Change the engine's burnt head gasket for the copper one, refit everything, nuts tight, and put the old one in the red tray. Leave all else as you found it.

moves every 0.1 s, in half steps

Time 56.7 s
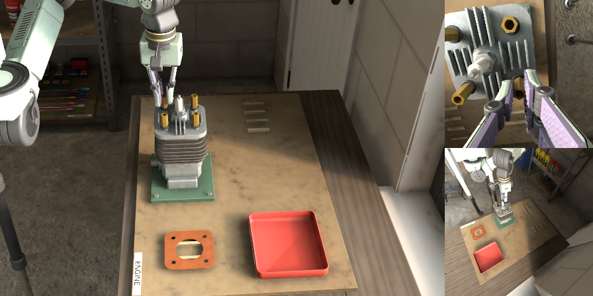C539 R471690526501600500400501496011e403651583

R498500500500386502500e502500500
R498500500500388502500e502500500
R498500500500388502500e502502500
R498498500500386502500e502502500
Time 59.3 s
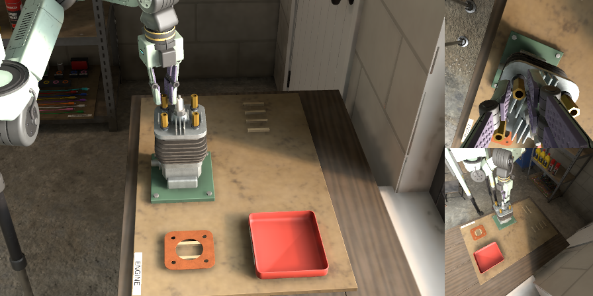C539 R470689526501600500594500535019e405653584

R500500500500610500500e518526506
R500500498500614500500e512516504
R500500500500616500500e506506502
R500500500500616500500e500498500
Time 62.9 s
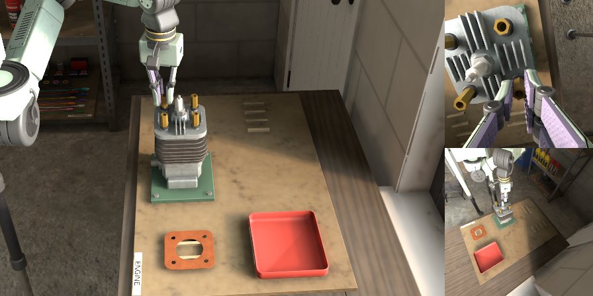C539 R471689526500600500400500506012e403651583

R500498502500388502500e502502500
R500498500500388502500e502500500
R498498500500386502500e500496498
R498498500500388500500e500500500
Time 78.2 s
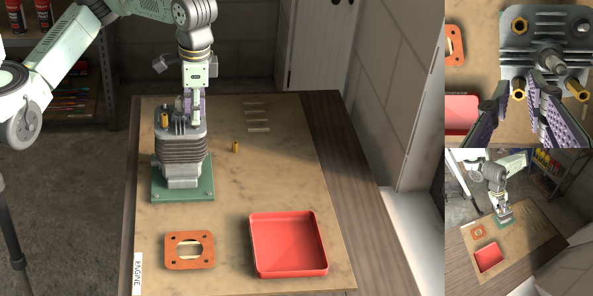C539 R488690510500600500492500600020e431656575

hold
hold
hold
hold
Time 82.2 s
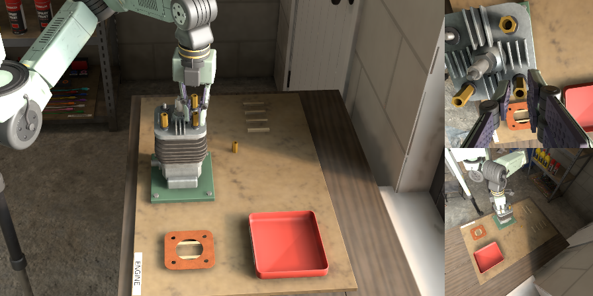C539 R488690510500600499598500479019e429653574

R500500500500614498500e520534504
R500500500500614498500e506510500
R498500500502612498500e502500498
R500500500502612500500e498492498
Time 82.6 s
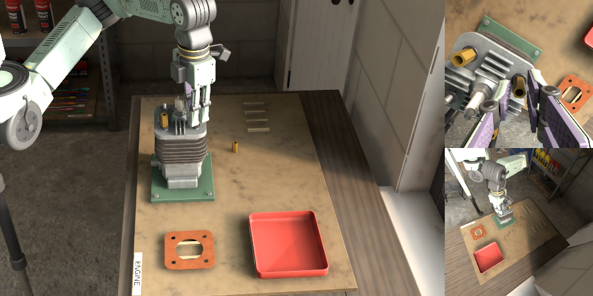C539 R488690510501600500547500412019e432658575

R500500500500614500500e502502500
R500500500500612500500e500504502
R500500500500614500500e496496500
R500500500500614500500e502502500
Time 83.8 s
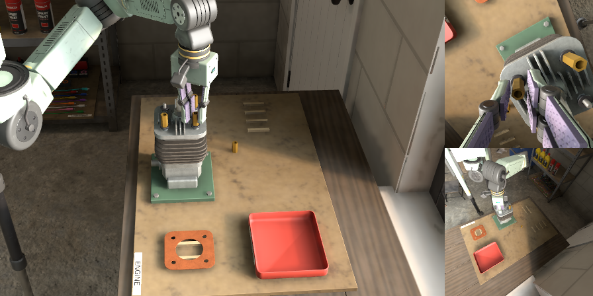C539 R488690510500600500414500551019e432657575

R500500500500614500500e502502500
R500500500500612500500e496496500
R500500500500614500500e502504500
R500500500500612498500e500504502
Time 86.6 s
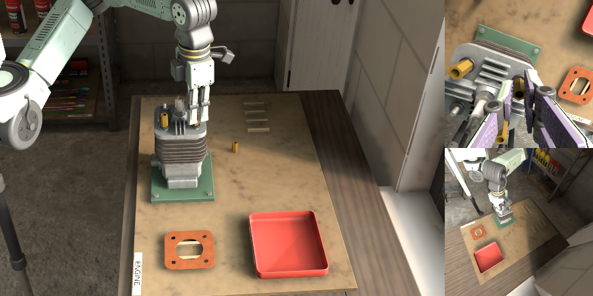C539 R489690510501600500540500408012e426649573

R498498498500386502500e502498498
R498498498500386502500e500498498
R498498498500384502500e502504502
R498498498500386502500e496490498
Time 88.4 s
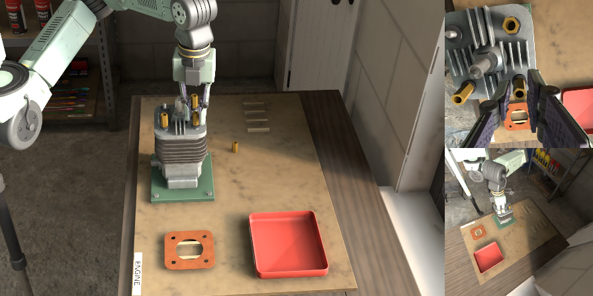C539 R489689510500600500599500484019e430653574

R500500500500614500500e518528504
R500500500500616500500e500500500
R498500500500612500500e502502500
R500500500500612500500e500502500
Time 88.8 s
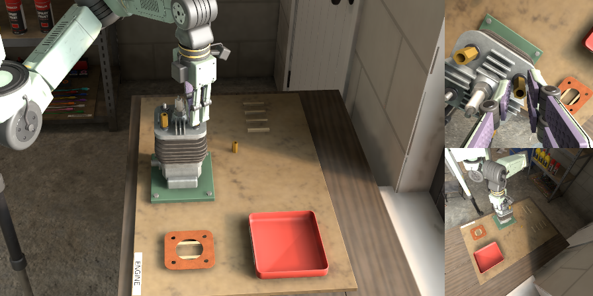C539 R488690510500600500551500414019e432657575

R500500500500614498500e498498500
R500500500500614498500e500500500
R500500500500616500500e498496500
R500500500500614500500e502502500
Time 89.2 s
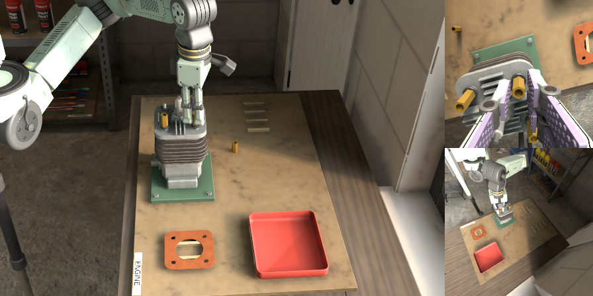C539 R488690510500600500478500402019e432657575

R500500500500614500500e502504500
R500500500500616500500e496496500
R500500500500614500500e502504500
R500500500498612500500e502504502
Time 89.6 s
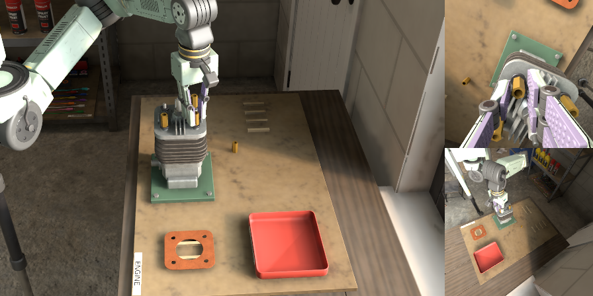C539 R488689510500600500407500463019e432658575

R500500500498614500500e498496500
R500500500500614498500e496496500
R500500500500614498500e500500500
R500500500500614500500e500500500
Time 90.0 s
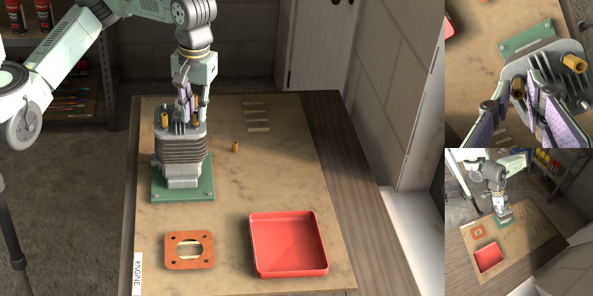C539 R488690510500600500407500537019e432657575

R500500500500614500500e502502500
R500500500500612500500e500500500
R500500500500614500500e500500500
R500500500500608500500e500500500
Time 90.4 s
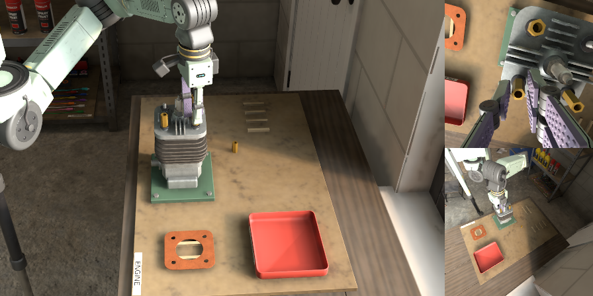C539 R488690510500600500479500598019e432657575

R500500500500564498500
R500500500500524500500
hold
hold
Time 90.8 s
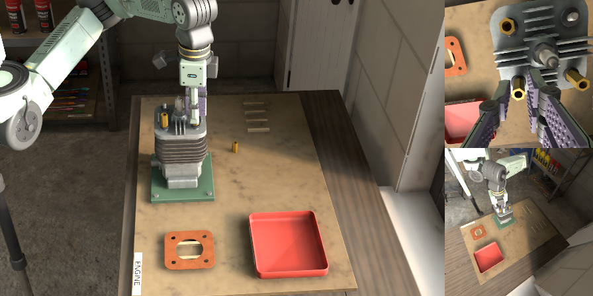C539 R488690510500600500509500600019e433658575

R500500498500494500481
R500500498500484500500
R500500500500446500500
R500500500500406500500
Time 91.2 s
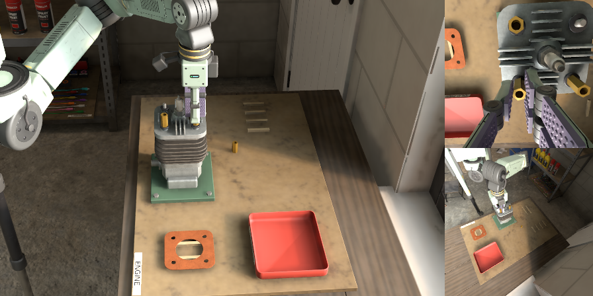C539 R489690510500600500490500599013e431656575

R500500500500390500500e464444492
R500500502500388500500e478466494
R500498502500386500500e494492498
R498498502500388502500e496496498
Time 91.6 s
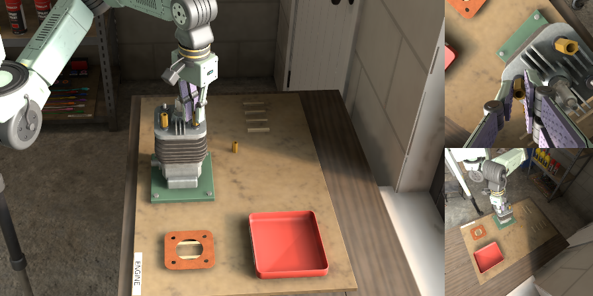C539 R489690510500600500418501558012e427649573

R498498502500386502500e498498500
R498498502500384502500e502502500
R498498500502388502500e500498500
R498498500502388502500e500498500
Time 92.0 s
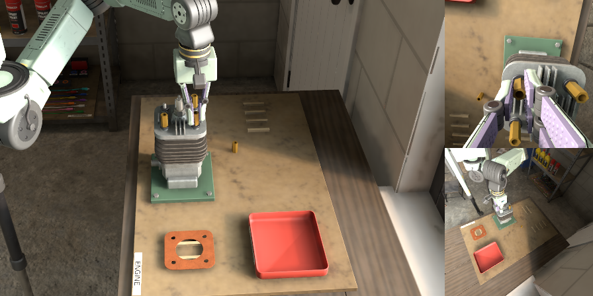C539 R489690510500600500403500475012e427648573

R498498500500384502500e502504502
R496498500500384502500e500500500
R496498500500386502500e500502500
R496498500500386502500e504506502
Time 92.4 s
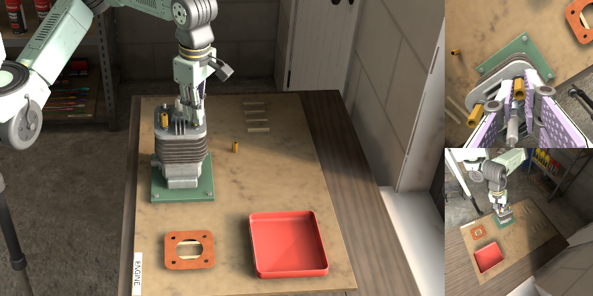C539 R489690510501600500447500415012e427649573

R496498500500386502500e506508502
R496498498500390502500e498494498
R498498498500388502500e498494498
R498498498500386502500e504508502
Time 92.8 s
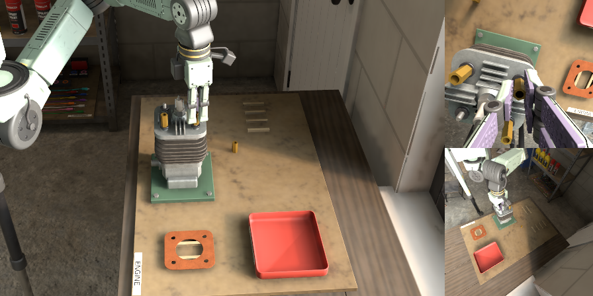C539 R489689510501600500540500409012e427648573

R498498498498386502500e500498498
R498498498498384502500e498498500
R498498498500386502500e504506502
R498498498500386502500e496490496
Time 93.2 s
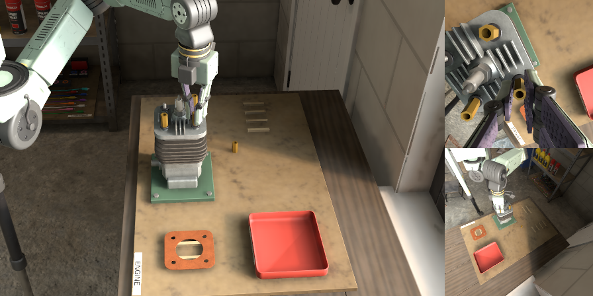C539 R489689510500600500592500462012e427649573

R500498498500386500500e496490496
R500498498500396500500
R500498498500436500500e490482494
R500498498500476500500
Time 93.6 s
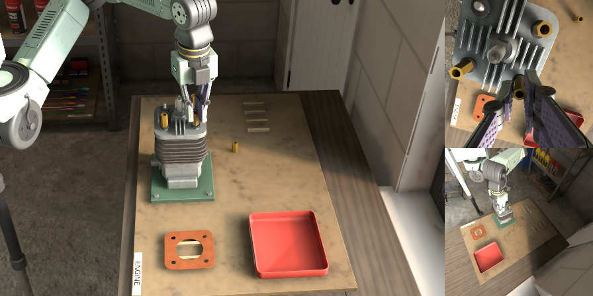C539 R488689510501600500591500542012e425645572

hold
hold
R500498500500506500510
R500498500500516500507
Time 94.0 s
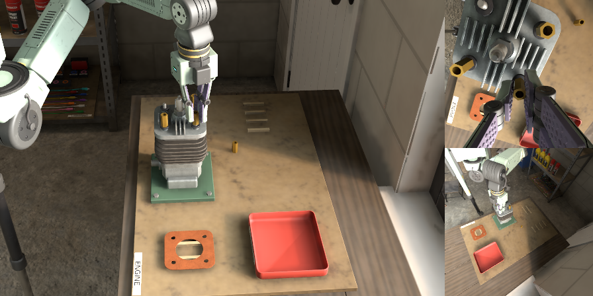C539 R488689510500600500591500542013e425645572

R500500500500554500500
R500502500500594500500
R500502500500612500500
R500500500500614500500
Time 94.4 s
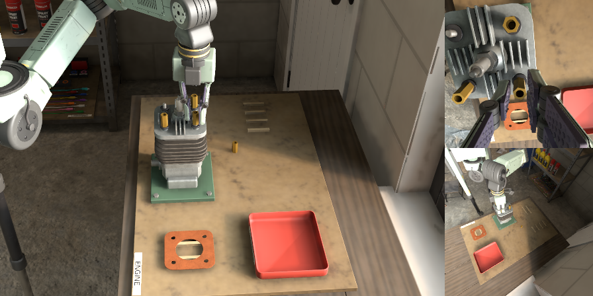C539 R488689510500600500599500484019e429653574

R500500500500614500500e520530504
R500500500500614500500e504506500
R500500500500614498500e502504500
R500500500500612498500e500502500
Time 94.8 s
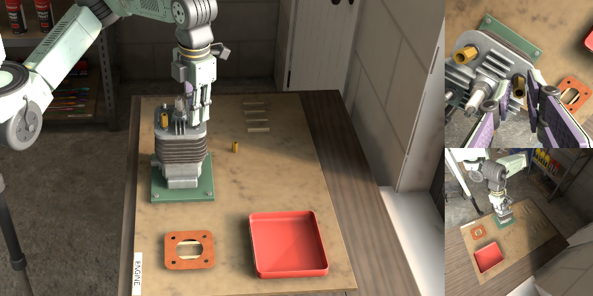C539 R488689510500600500560500420019e432657575

R500500500500612500500e500498500
R500500500500616500500e502502500
R500500500500614500500e500500500
R500500500500614498500e500502500
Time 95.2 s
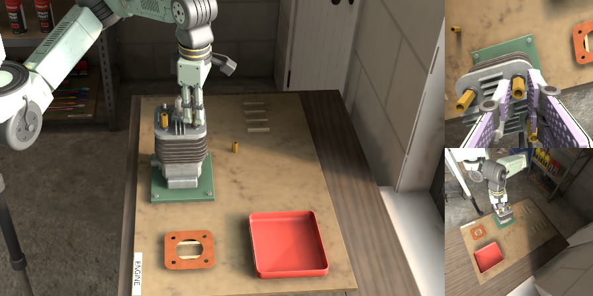C539 R489689510500600500467500406019e432657575

R500500500500612498500e500502502
R500500500500616500500e496494500
R500500500500614500500e502502500
R500500500500614500500e502504500
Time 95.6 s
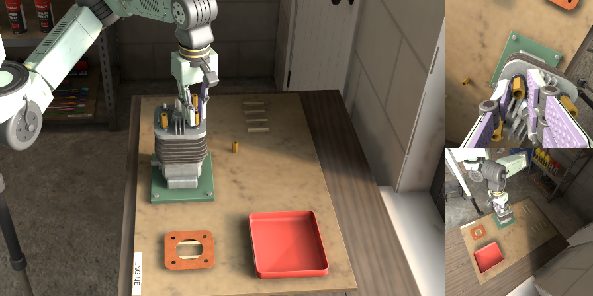C539 R489689510500600500407500463019e432657575

R500500500500614500500e496494500
R500500500500614500500e496494500
R500500500500614498500e500502502
R500500500498614498500e500504502
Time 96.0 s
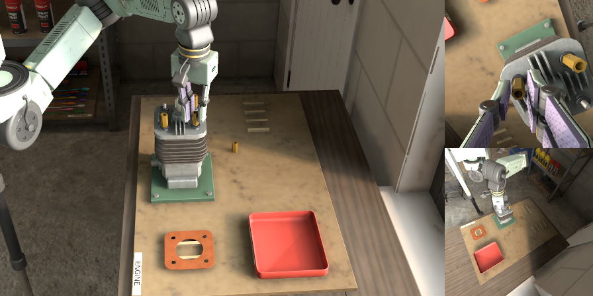C539 R489689510500600500412500548019e432657575

R500500500500612500500e502504500
R500500500500616500500e500498498
R500500500500616500500e500500500
R500500502500604498500e502502500
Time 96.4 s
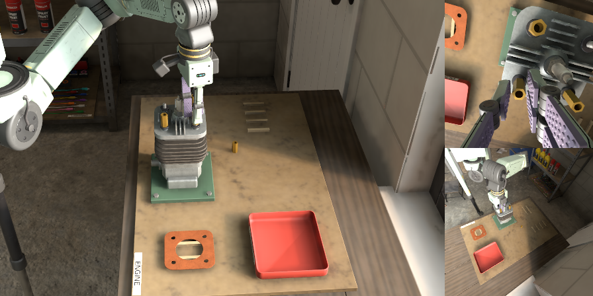C539 R489689510500600500479500598019e432657575

R500500500500566500500
R500500500500524500500
hold
hold
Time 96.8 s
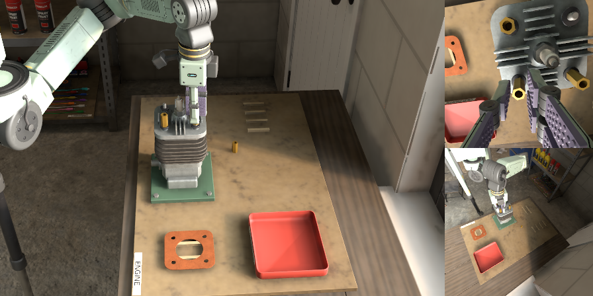C539 R489689510500600500509500600019e433658575

R500500500500494500481
R500500500500484500500
R500500500500446500500
R500500500500408502500e472452492
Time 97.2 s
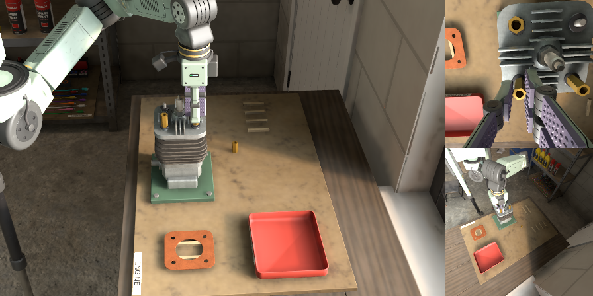C539 R489689510500600500490500599013e431656575

R500500500500388502500
R500500502502386500500e480468494
R498500502502384500500e494490498
R498500502500384502500e496492498
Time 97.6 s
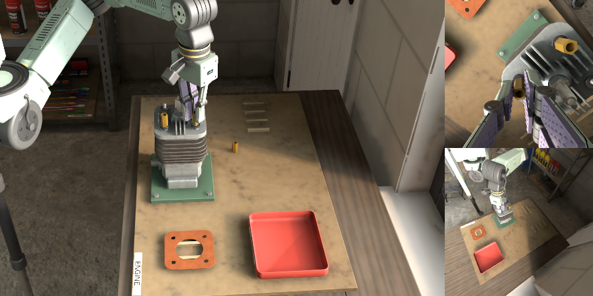C539 R489689510501600500425500567012e427649573

R498500502500386502500e498498500
R498500500500384502500e502504500
R498500500500386502500e506508502
R496500500500384502500e502502500
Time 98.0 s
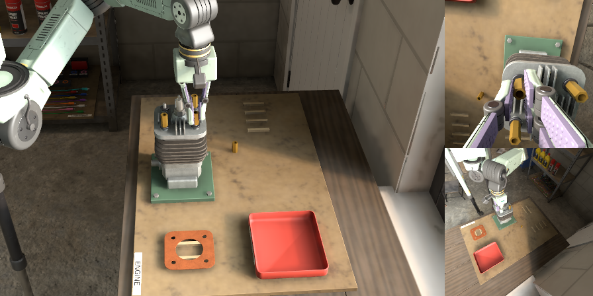C539 R489689510501600500403501475012e427649573

R496500500500386502500e502502500
R496500500500386502500e498496498
R496500500500384502500e500496498
R496500498500386502500e504504500
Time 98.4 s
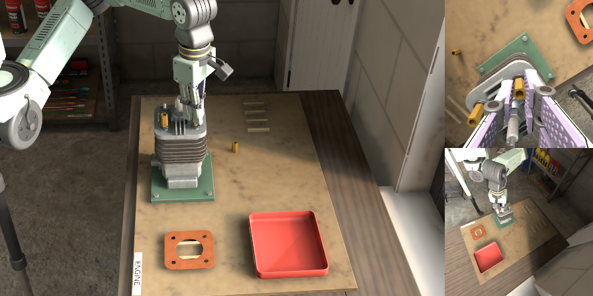C539 R489689510501600500447500415012e427648573

R498500498500388502500e508508500
R498500498498388502500e502500498
R498498498498386502500e498496498
R498498498500384502500e504504500
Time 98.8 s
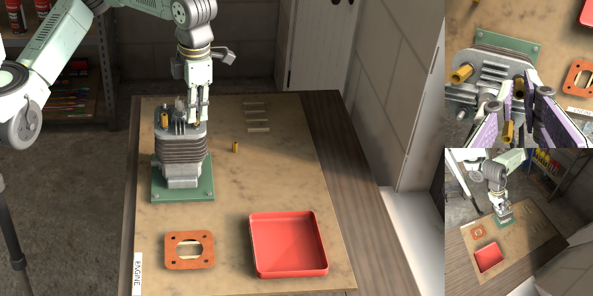C539 R489689511501600500540500409012e427649573

R498498498500386502500e504504500
R498498498500386502500e498496500
R500498498500386500500e500500500
R500498498500386500500e492486496
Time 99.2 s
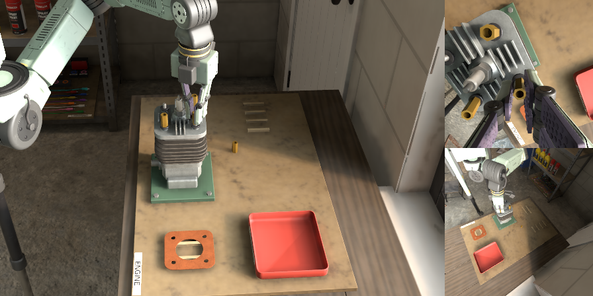C539 R489689510500600500596500472012e427649573

R500498498500388500500e494486496
R500498498500394500500
R500498500500434500500e490482494
R500498500500478500500
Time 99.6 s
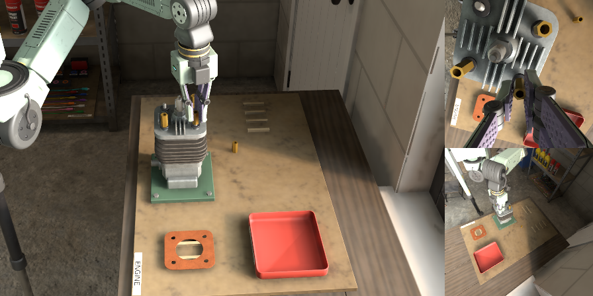C539 R488689510500600500591500541012e425645572

hold
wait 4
R502498500
hold
hold
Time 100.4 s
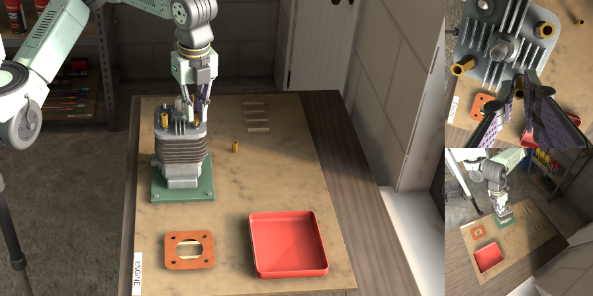C539 R488689510500600500590500543012e425645572

R502498500500504500510
R502498500500516500507
R500498500498554500500
R498500500498592500500
